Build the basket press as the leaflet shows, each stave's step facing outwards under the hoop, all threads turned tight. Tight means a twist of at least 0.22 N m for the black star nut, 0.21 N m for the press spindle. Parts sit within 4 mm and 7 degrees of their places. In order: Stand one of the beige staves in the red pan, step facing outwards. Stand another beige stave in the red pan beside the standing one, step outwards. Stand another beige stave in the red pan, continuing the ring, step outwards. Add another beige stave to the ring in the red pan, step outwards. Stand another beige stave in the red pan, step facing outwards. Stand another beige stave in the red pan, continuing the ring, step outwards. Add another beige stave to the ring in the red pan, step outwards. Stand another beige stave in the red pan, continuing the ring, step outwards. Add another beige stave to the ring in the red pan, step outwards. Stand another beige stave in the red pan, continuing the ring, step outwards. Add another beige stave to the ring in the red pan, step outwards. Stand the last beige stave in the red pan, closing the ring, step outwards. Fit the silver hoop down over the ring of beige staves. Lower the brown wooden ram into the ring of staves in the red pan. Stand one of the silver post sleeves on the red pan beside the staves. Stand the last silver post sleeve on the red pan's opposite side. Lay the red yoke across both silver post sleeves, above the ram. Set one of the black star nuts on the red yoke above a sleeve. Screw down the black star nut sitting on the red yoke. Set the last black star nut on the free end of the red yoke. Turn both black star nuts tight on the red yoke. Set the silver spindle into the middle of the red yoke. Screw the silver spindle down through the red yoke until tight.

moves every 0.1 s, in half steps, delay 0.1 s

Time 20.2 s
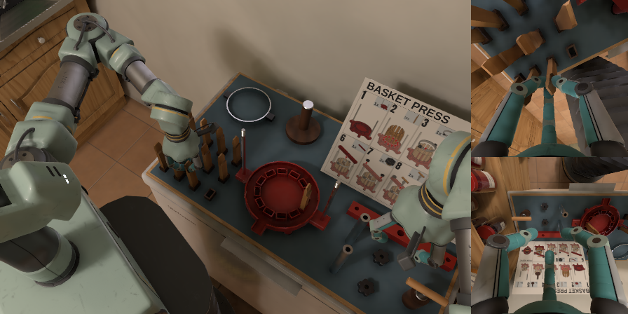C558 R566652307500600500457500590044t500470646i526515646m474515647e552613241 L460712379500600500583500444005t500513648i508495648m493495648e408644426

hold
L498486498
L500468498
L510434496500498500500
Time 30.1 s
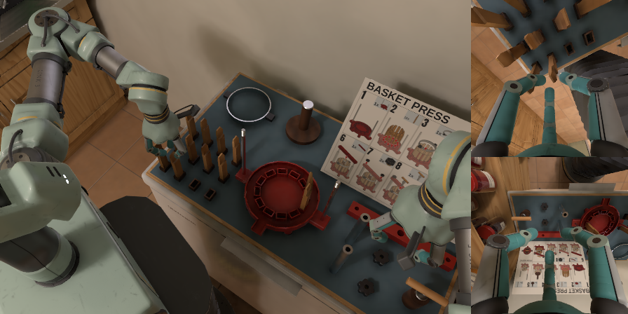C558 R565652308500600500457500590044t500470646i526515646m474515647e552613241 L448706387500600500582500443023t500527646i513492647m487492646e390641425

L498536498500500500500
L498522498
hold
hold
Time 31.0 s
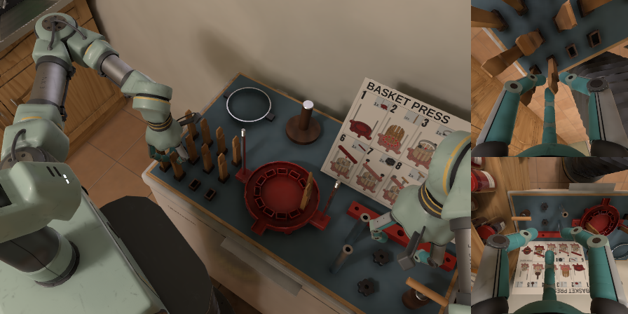C558 R566652308500600500457500590044t500470646i526515646m474515647e552613241 L448712387500600500582500443021t500526647i513493647m487493647e390644426

Lt500490498i496503500m504502500
Lt500490497
Lt500490497
Lt500491498i497502498m503503499
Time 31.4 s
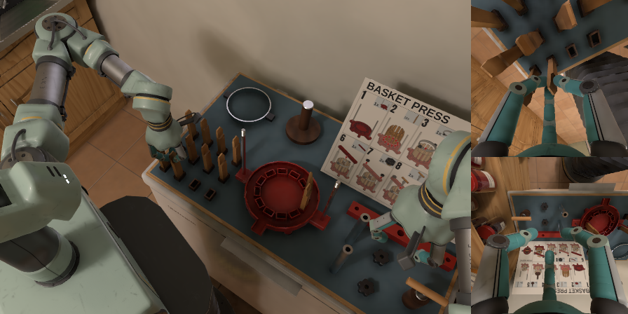C558 R566652308500600500457500590044t500470646i526515646m474515647e552613241 L448712387500600500582500443007t500515646i509495648m492494647e390644426

Li496504497m504505499
Lt500491498i495506496m504507498
Lt500490497i495509496m505509497
Li494510495m504511495
Li495511495m503511496
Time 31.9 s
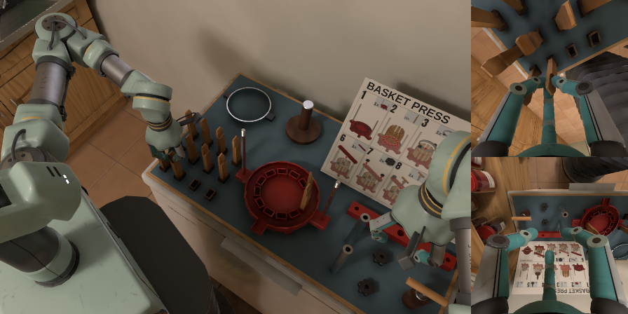C558 R565652308500600500457500590044t500470646i526515646m474515647e552613241 L448712387500600500582500443005t500512647i507494647m493494648e390644426

hold
hold
L498484498
L500466498
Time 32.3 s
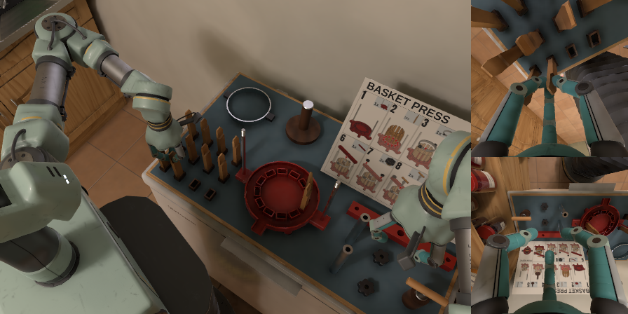C558 R566652308500600500457500590044t500470646i526515646m474515647e552613241 L448712387500600500582500443005t500513648i507495647m492495648e390644426

L514438489500494500500
L533416479500486500500
L570410455500470500500
L606416436500458500500
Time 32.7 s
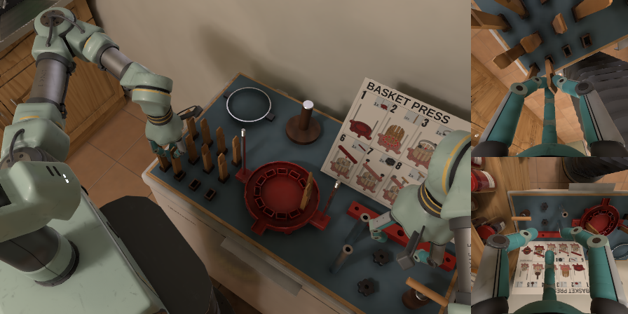C558 R565652308500600500457500590044t500470646i526515646m474515647e552613241 L451703386500600500584500446005t500513648i507495647m492496648e392640426

L635430419500448502500
L651444410500444502500
L659456410500440500500
L661464414500440500500
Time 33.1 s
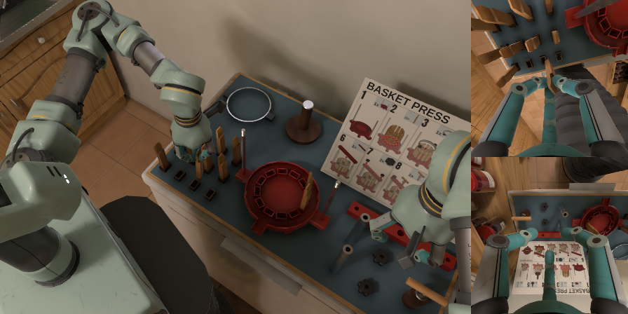C558 R566652308500600500457500590044t500470646i526515646m474515647e552613241 L472693375499600500596501470005t500514648i507495647m492496648e417634423

L667470428500440498500
L672474446500440498500
L677478471500440498500
L678484497500440498500
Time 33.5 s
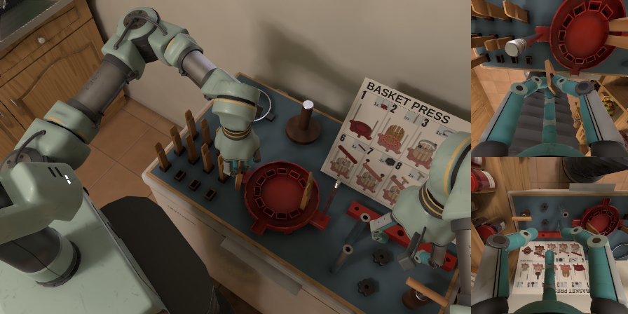C558 R566652307500600500457500590044t500470646i526515646m474515647e552613241 L498688364499600500600501502005t500514648i507495647m492496648e444632413

L677492525500440498500
L670500544502444498500
L648512552502454498500
L618524548502468498500
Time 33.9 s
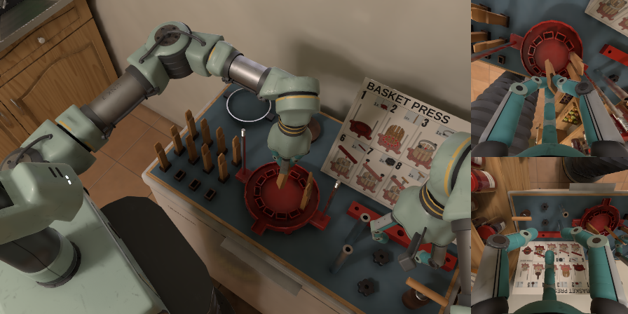C558 R566652307500600500457500590044t500470646i526515646m474515647e552613241 L526688366498600499594502533005t500514648i507495647m492496648e461631400

L575532537
L539536523
L515528513
hold
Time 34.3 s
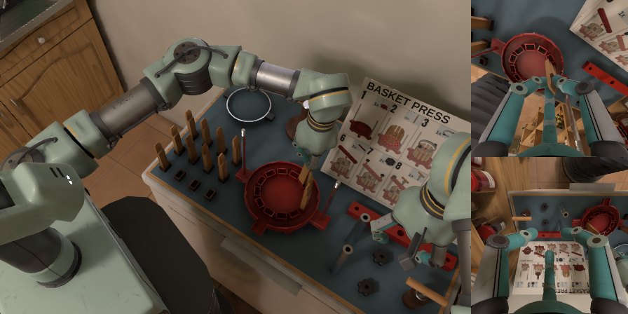C558 R566652307500600500457500590044t500470646i526515646m474515647e552613241 L538693371499600500590501543005t500514648i507495647m492496648e471635391

hold
hold
L496498500500500498500
hold
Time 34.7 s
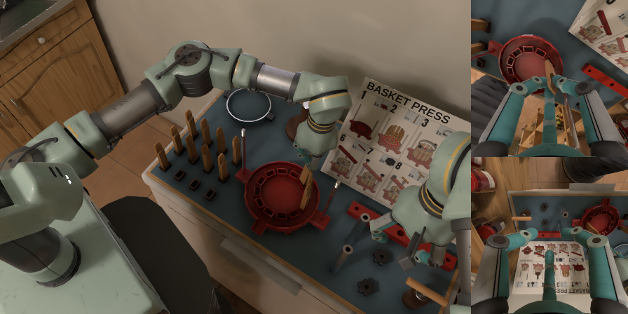C558 R566652307500600500457500590044t500470646i526515646m474515647e552613241 L539694372499600500590501543005t500514648i507495647m492496648e471635391

hold
hold
hold
hold
L494498500
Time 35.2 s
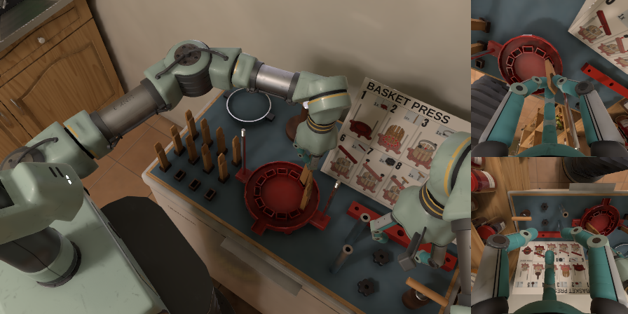C558 R566652307500600500457500590044t500470646i526515646m474515647e552613241 L539694372500600500590500543005t500514648i507495647m492496648e470635391

hold
L494498502
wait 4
L492500498502500496500
L490504496504502492500
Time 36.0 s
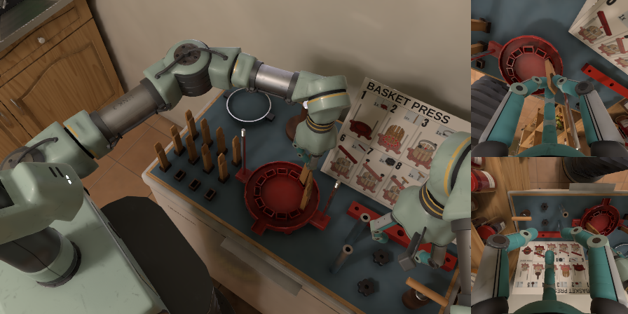C558 R566652307500600500457500590044t500470646i526515646m474515647e552613241 L539694372500600500590500543005t500514648i507495647m492496648e470635392

L488508494504502490500
L490510496502504492500
L492510496502502494500
L494512498
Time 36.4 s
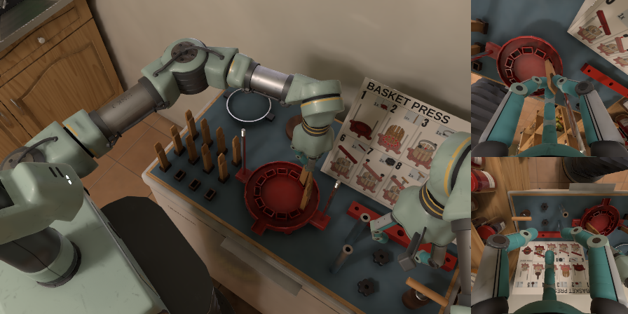C558 R566652307500600500457500590044t500470646i526515646m474515647e552613241 L538695371504600501591496542005t500514648i507495647m492496648e468636394

L494512498500500500500
L494512498498500504500
L492510498498500506500
L492510498496500508500
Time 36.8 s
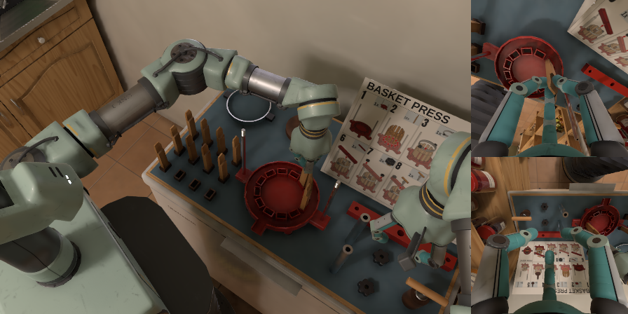C558 R566652307500600500457500590044t500470646i526515646m474515647e552613241 L537698371505600502591495541005t500514648i507495647m492496648e468638395

L492512498498500508500
L492512498498500506500
hold
hold
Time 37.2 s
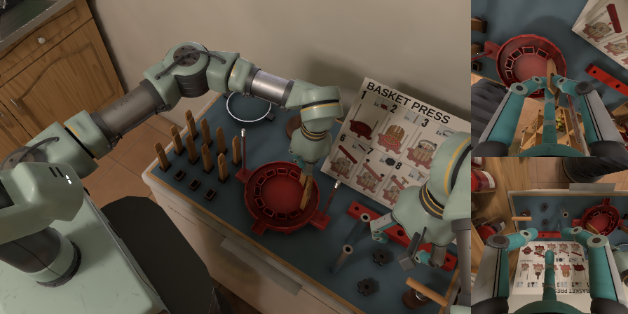C558 R566652307500600500457500590044t500470646i526515646m474515647e552613241 L537700371501600500591499541005t500513648i507495647m492496648e469639394

hold
hold
L496498500t500504499i504498500m496498500
Lt500505499
Lt500505499i504498500m496498500
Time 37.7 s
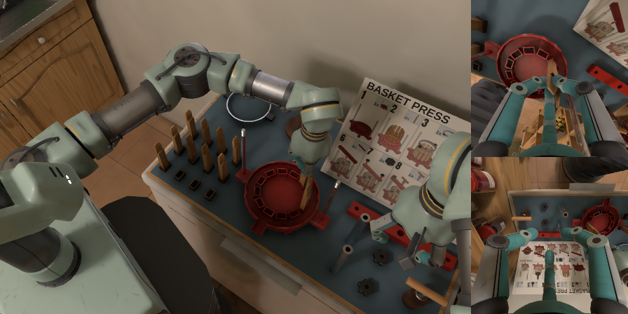C558 R566652307500600500457500590044t500470646i526515646m474515647e552613241 L536700371500600500591500541006t500515648i507495646m492495648e469639394

Lt500505499i504498500m496498501
Lt500506499i504498500m498499500
Lt500507499m499499499
Lt500506500
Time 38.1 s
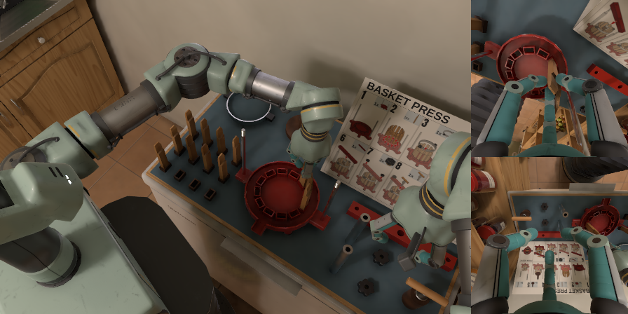C558 R566652307500600500457500590044t500470646i526515646m474515647e552613241 L536701371500600500591500541017t500522647i512493646m487493648e469639394

Lt500503500
hold
hold
L496484500
L494468498
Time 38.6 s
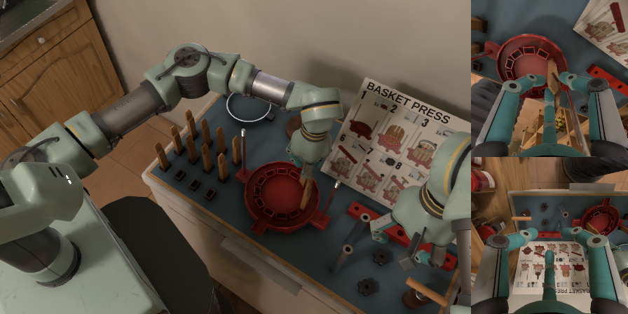C558 R566652307500600500457500590044t500470646i526515646m474515647e552613241 L536701371500600500591500541022t500527646i514492646m487493647e469639394

L486444497500504500500
L472426491500508500500
L435428478500518500500
L399442466500528500500
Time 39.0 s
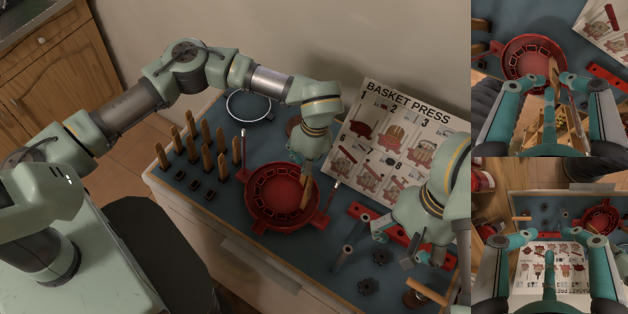C558 R566652307500600500457500590044t500470646i526515646m474515647e552613241 L534693370500600500592500539022t500527646i514492646m487493647e467633395

L362468459500540500500
L340488460500546500500
L327506476498550502500
L322516497498550502500
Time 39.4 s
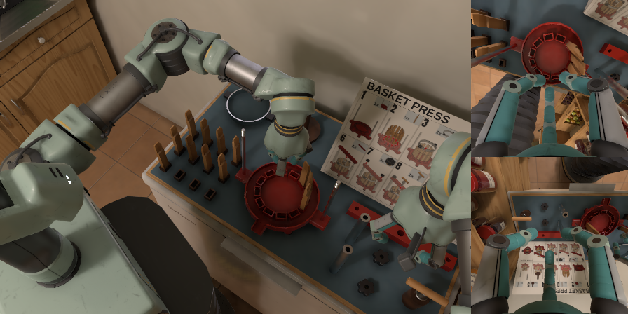C558 R566652307500600500457500590044t500470646i526515646m474515647e552613241 L518687365501600501597499523022t500527646i514492646m487493647e458630403

L323522521498550502500
L325526541498550502500
L330528556500552502500
L332530568500552502500
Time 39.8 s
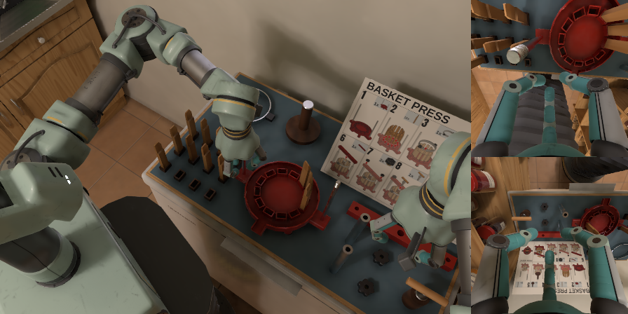C558 R566652307500600500457500590044t500470646i526515646m474515647e552613241 L492690367501600500600499497022t500527646i514492646m487493647e440631415

L337530576500552500500
L339530580500550500500
L343530582500550502500
L347530582500550502500
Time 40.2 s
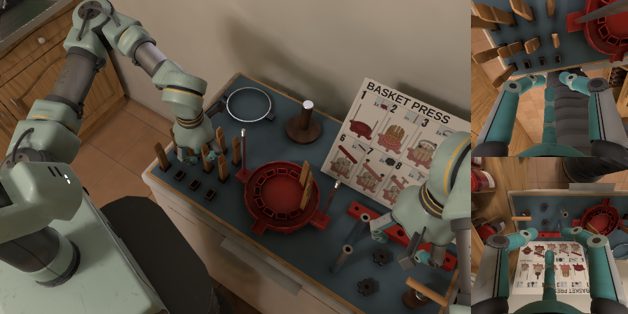C558 R566652307500600500457500590044t500470646i526515646m474515647e552613241 L467695378501600500595499470022t500527646i514492646m487493647e413633424

L357530575500542502500
L374530569500534502500
L404526552500522502500
L433522535
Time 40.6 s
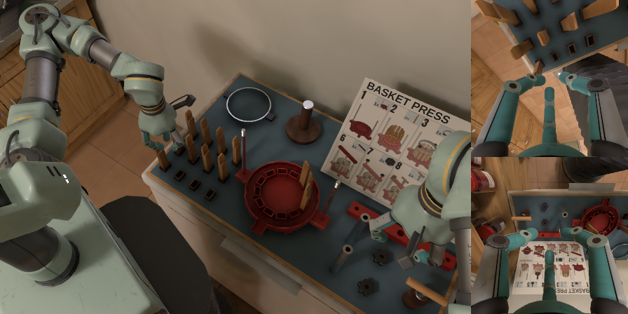C558 R565652308500600500457500590044t500470646i526515646m474515647e552613241 L445700391500600500586500448022t500527646i514492646m487493647e383637424

L463514517
hold
L492500502
hold
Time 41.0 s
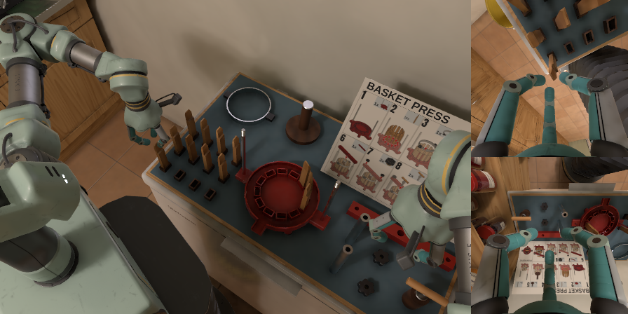C558 R565652308500600500457500590044t500470646i526515646m474515647e552613241 L436703395500600500583500444022t500527646i514492646m487493647e371641421

hold
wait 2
L500498498
L502498496
L504498496
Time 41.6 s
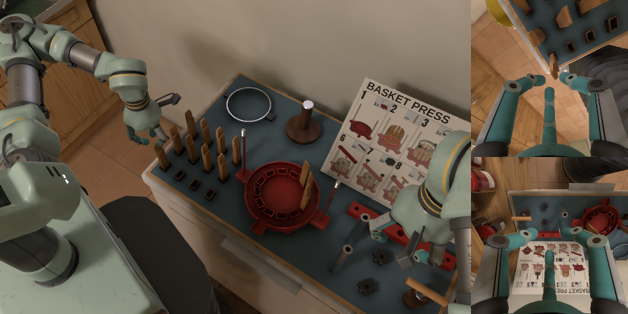C558 R565652308500600500457500590044t500470646i526515646m474515647e552613241 L436703396500600500583500444022t500527646i514492646m487493647e371641421

L504498496
hold
hold
hold
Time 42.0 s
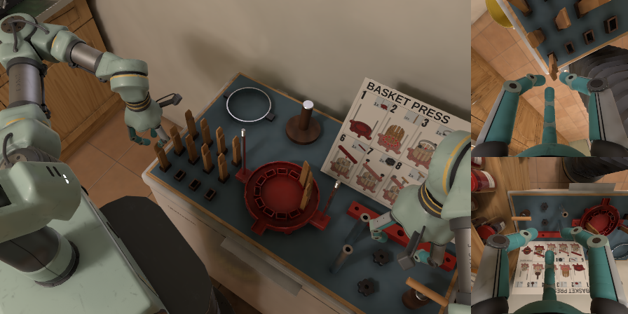C558 R565652308500600500457500590044t500470646i526515646m474515647e552613241 L437703395499600500583500444022t500527646i514492646m487493647e372640421

L500506498500502498500
L502514498
L502530498
L500542498
L500542498
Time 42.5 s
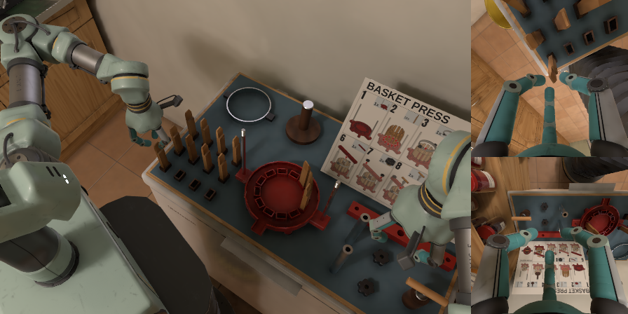C558 R565652308500600500457500590044t500470646i526515646m474515647e552613241 L437706395500600500582500443022t500527646i514492646m487493647e372641422

L498536496
hold
L498510498
hold
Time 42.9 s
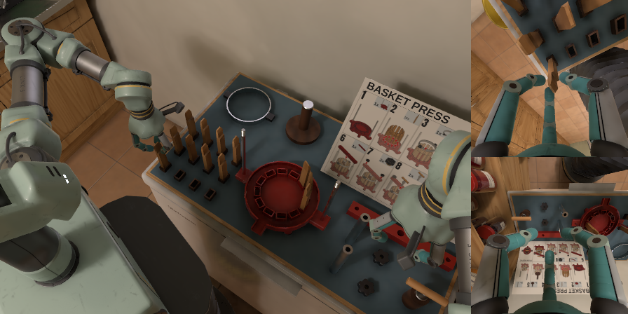C558 R565652308500600500457500590044t500470646i526515646m474515647e552613241 L437712395500600500582500443022t500527646i514492646m487493647e372644422

hold
hold
Lt500495501i496503500m504502500
Lt500492500
Lt500491499i496503500m504502500
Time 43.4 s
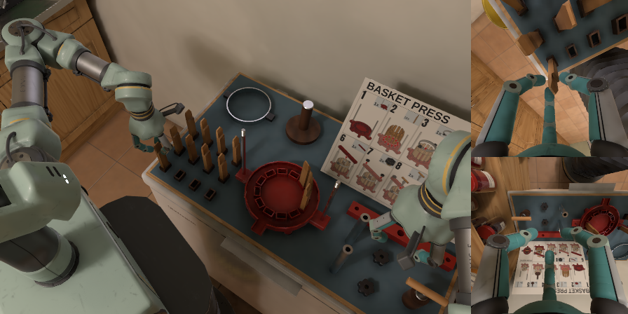C558 R565652308500600500457500590044t500470646i526515646m474515647e552613241 L437712395500600500582500443018t500524647i512493647m489493647e372644422

Lt500490498i496502500m504502500
Lt500490497i497502500
Lt500490498
Lt500491498i496503499m502503498
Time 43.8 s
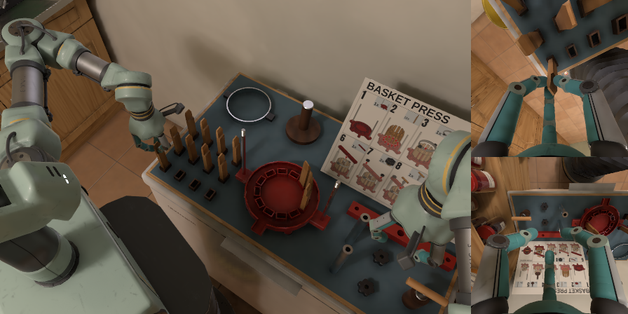C558 R565652308500600500457500590044t500470646i526515646m474515647e552613241 L437712395500600500582500443007t500515646i509494647m492494648e372644422

Lt500492498i495505498m503505497
Lt500490497i496506498m503507497
Li495509497m504509496
Li496510495m504511495
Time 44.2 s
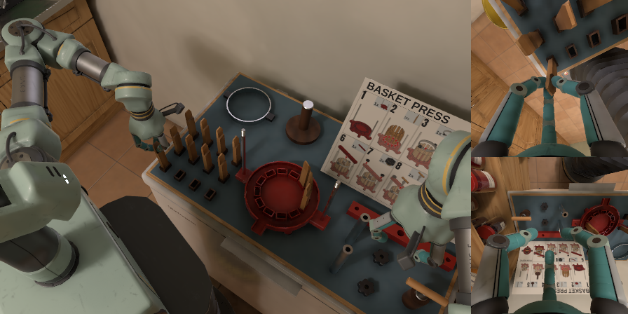C558 R565652308500600500457500590044t500470646i526515646m474515647e552613241 L437712395500600500582500443005t500512647i507494648m492494647e372644422

Li496511495m505512495
hold
hold
hold
hold
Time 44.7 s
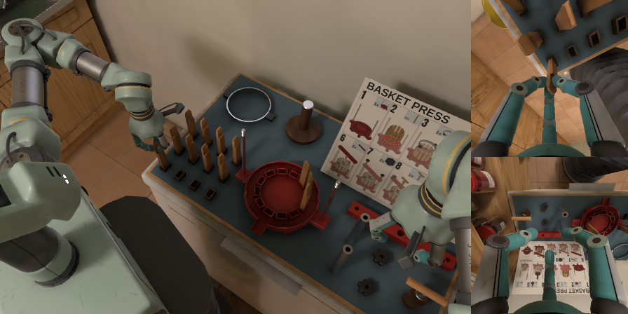C558 R565652308500600500457500590044t500470646i526515646m474515647e552613241 L437712395500600500582500443005t500513648i507495647m492495647e372644422

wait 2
L498486498
L500468496
L510438492500492500500
L527412481500482500500
L561398462500464500500
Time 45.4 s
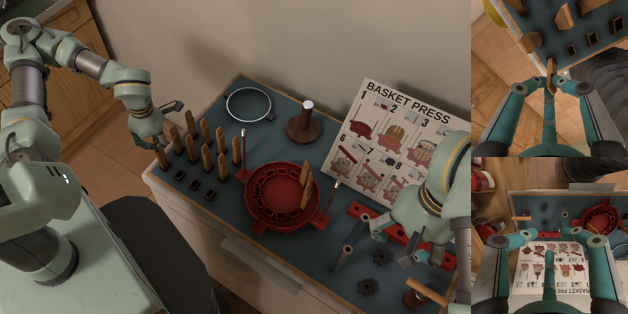C558 R565652308500600500457500590044t500470646i526515646m474515647e552613241 L438707395500600500583499445005t500513648i507495647m493496647e374641422

L594398442500446500500
L621410427500434502500
L637424417500426502500e698444505
L645438413500424500500
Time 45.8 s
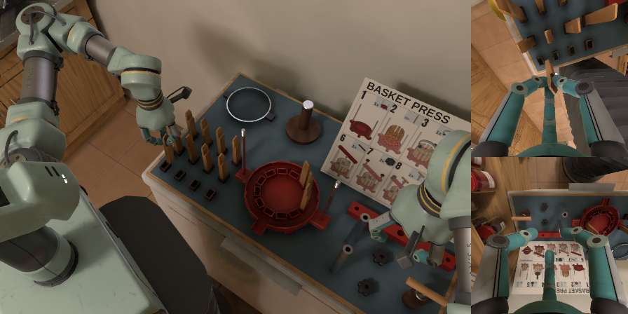C558 R565652308500600500457500590044t500470646i526515646m474515647e552613241 L452692387500600500595500469005t500514648i507496647m493496647e397633425

L649446410500422500500
L653454416500422498500
L657460424500420498500
L664470440500422498500
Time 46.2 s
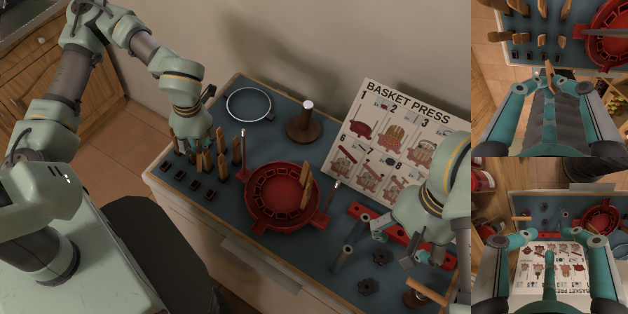C558 R566652308500600500457500590044t500470646i526515646m474515647e552613241 L472685376499600500600501504005t500514648i507496647m493496647e420628422

L669478458500422498500
L672488484500422498500
L672500510500422498500
L667514536500422498500
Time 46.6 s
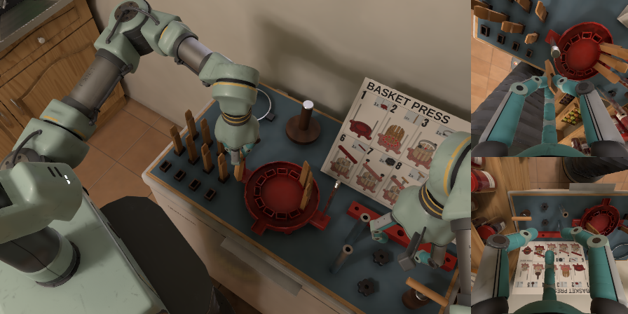C558 R566652307500600500457500590044t500470646i526515646m474515647e552613241 L498681368499600500590500545005t500514648i507496647m493496647e444627412

L658528554500426498500
L636544559502440498500
L608556554502456498500
L570558539
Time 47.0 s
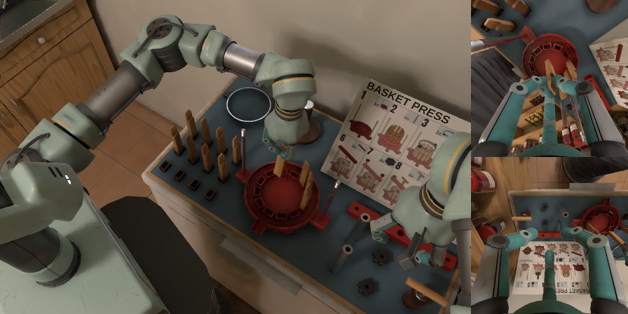C558 R566652307500600500457500590044t500470646i526515646m474515647e552613241 L526686374499600499563501578005t500514648i507496647m493496647e462631400

L535552525502488498500
L510534512
L500518506
hold
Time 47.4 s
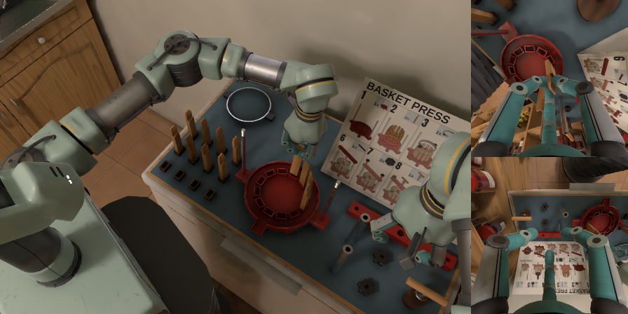C558 R566652307500600500457500590044t500470646i526515646m474515647e552613241 L533693378499600500557501582005t500514648i507496647m493496647e465635398

hold
hold
hold
hold
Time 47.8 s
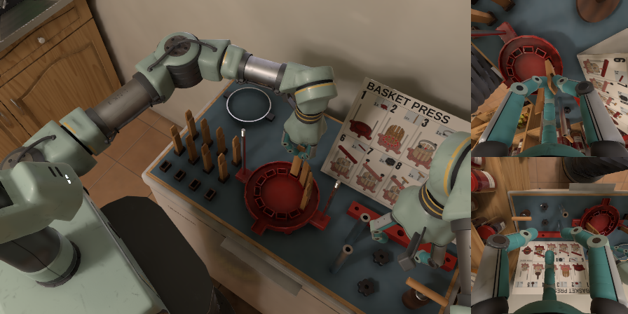C558 R566652307500600500457500590044t500470646i526515646m474515647e552613241 L533694378500600500557500582005t500514648i507496647m493496647e465636398

hold
L494496500
L492496502
hold
hold
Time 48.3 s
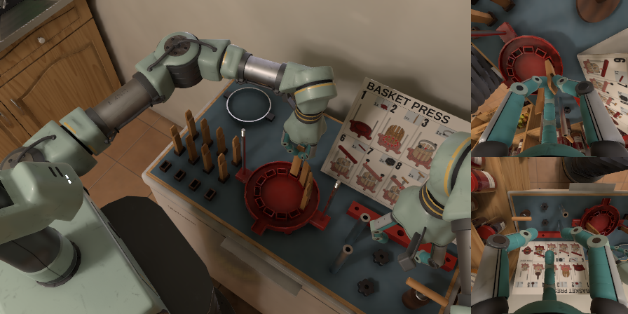C558 R566652307500600500457500590044t500470646i526515646m474515647e552613241 L533694378500600500557500582005t500514648i507496647m493496647e465636398

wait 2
L496500498502500498500
L494502494504500496500
L494506492506500494500
L494508490506500494500
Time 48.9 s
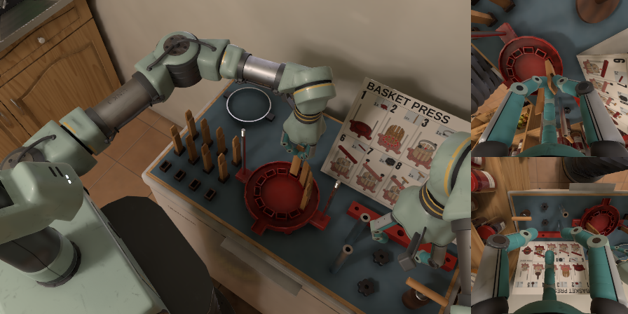C558 R566652307500600500457500590044t500470646i526515646m474515647e552613241 L533694378500600501557499582005t500514648i507496647m493496647e464636398

L494510492506500494500
L496512496
L494512498
L494512498498500502500
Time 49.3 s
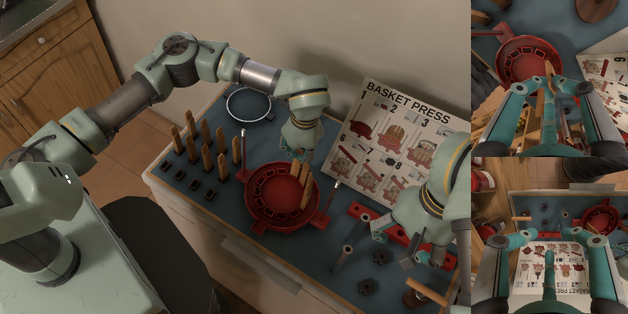C558 R566652307500600500457500590044t500470646i526515646m474515647e552613241 L532696377504600504557494582005t500514648i507496647m493496647e464637399

L494512496496500504500
L494512496494500506500
L494512496494500504500
L494512496494500504500
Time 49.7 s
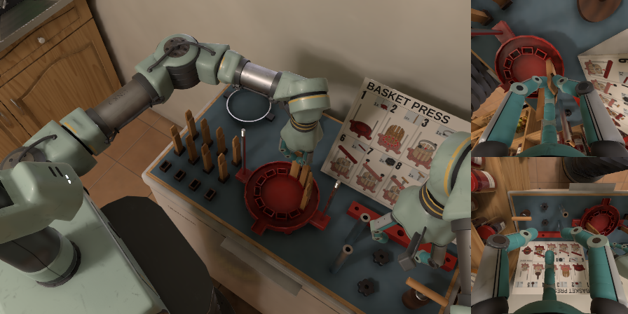C558 R566652307500600500457500590044t500470646i526515646m474515647e552613241 L532699377502600502557497582005t500514648i507496647m493496647e464639399

L494510496
L494506498
hold
L496500500498500500500
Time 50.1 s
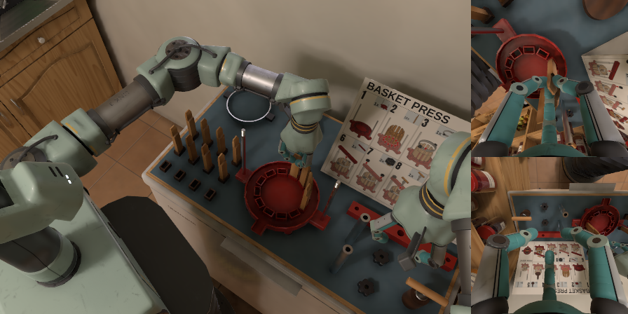C558 R566652307500600500457500590044t500470646i526515646m474515647e552613241 L531700376500600501557499582005t500514648i507496647m493496647e464640399

L496498500
hold
hold
Lt500505499i504498500m496498500
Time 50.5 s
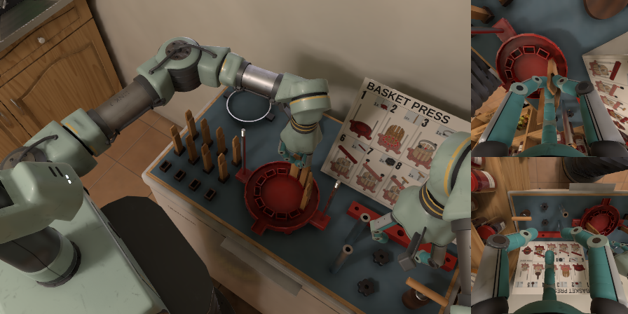C558 R566652307500600500457500590044t500470646i526515646m474515647e552613241 L531701376500600500557500582005t500514648i507496647m493496647e464640399

hold
Lt500505499
Lt500506499i504497500m496497500
Lt500506499i503498500m497498500
